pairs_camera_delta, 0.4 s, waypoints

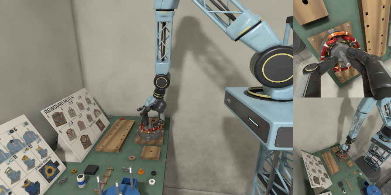R 30 144 1004, -18 85 49, -81 -41 42, 22, tips 0 -24 176, 30 21 178, 0 21 178, -30 122 159. Base. Camera 1292, -4 -95 -30

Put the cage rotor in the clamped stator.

position x=+3 y=-41 z=-13 rotation rx=-2.3 ry=+0.2 rz=-1.8 grip=+13 thumb thumb_x=+0 thumb_y=-11 thumb_z=+3 index index_x=+0 index_y=+0 index_z=+0 middle middle_x=+0 middle_y=+0 middle_z=+0 ring ring_x=+0 ring_y=+3 ring_z=-3 | base forward=+0 left=+0 turn_left=+0.0
